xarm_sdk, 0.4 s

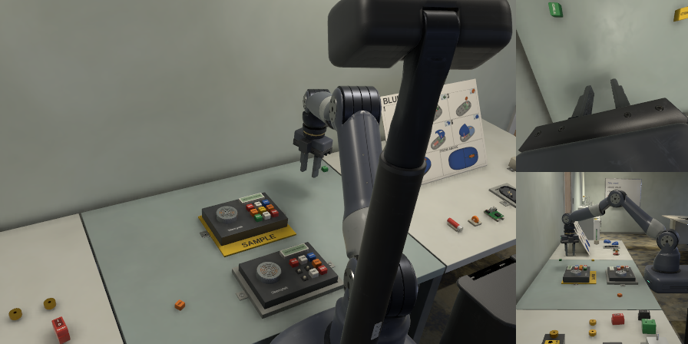R 622 -224 78, -2 1 -100, -96 -29 2, 34. Base. Camera -398 534 869, 73 -42 -54, -47 -88 5
arm.set_servo_cartesian([621.7, -224.2, 78.2, 179.0, 0.8, -73.2])
arm.set_gripper_position(266)
base.move(0.0, 0.0, 0.0)

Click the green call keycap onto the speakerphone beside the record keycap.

arm.set_servo_cartesian([685.8, -260.3, 56.9, 179.5, 0.3, -88.6])
base.move(0.0, 0.1, 0.0)
